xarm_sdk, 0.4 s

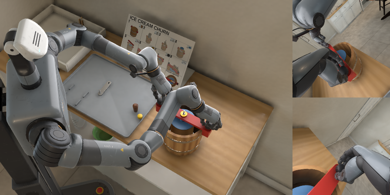R 704 -45 233, 0 1 -100, 86 -52 0, 27, tips 17 24 124, 25 67 124, 6 68 125, -13 41 58. L 532 136 238, -1 1 -100, -51 86 1, 28, tips 17 -24 124, 25 -68 124, 6 -68 124, -13 -41 58. Base. Camera 261 -834 1572, 12 59 -79, 97 -23 -2
right.set_servo_cartesian([704.3, -44.5, 233.0, -179.8, -0.3, 59.0])
right.set_gripper_position(240)
right.move_thumb(16.7, 24.0, 124.1)
right.move_index(25.4, 67.4, 124.3)
right.move_middle(5.6, 67.8, 124.7)
right.move_ring(-13.3, 40.7, 58.0)
left.set_servo_cartesian([531.5, 136.0, 237.9, 179.4, -0.1, -149.1])
left.set_gripper_position(244)
left.move_thumb(17.3, -23.8, 123.8)
left.move_index(25.4, -68.1, 124.4)
left.move_middle(5.6, -67.8, 124.2)
left.move_ring(-13.4, -41.3, 57.9)
base.move(0.0, 0.0, 0.0)

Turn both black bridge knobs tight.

right.set_servo_cartesian([703.5, -45.3, 234.2, -179.8, -0.4, 108.6])
right.set_gripper_position(321)
right.move_thumb(17.0, 19.5, 123.7)
right.move_index(25.4, 71.0, 124.4)
right.move_middle(5.6, 72.4, 124.7)
right.move_ring(-13.3, 40.2, 63.4)
left.set_servo_cartesian([532.0, 133.6, 239.1, 179.8, 0.4, -100.1])
left.set_gripper_position(306)
left.move_thumb(17.1, -20.4, 123.8)
left.move_index(25.5, -70.7, 124.4)
left.move_middle(5.6, -72.0, 124.2)
left.move_ring(-13.4, -41.5, 58.0)
base.move(0.1, 0.0, 0.0)
